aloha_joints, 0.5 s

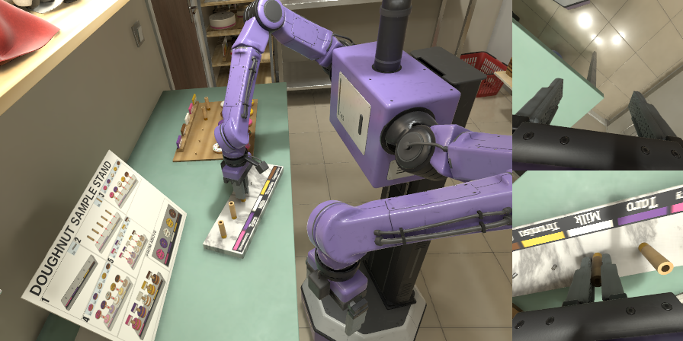R joints 131 -1 39 100 -26 -53 107, 449 -11 60, 0 0 -100, 55 83 0, 15. L joints 31 125 146 127 89 89 -172, 334 440 171, 0 0 -100, -34 94 0, 94. Torso joints 777. Base. Camera 473 741 780, -7 -76 -65, -98 18 -10
[0.548, 2.179, 2.545, 2.216, 1.552, 1.557, -3.000, 1.00, 2.286, -0.016, 0.683, 1.742, -0.456, -0.933, 1.863, 0.16, 0.777, 0.000, 0.000, 0.000]

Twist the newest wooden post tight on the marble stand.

[0.548, 2.178, 2.544, 2.215, 1.551, 1.555, -3.000, 1.00, 2.343, -0.102, 0.615, 1.735, -0.321, -0.878, 2.221, 0.10, 0.778, 0.000, 0.000, 0.000]
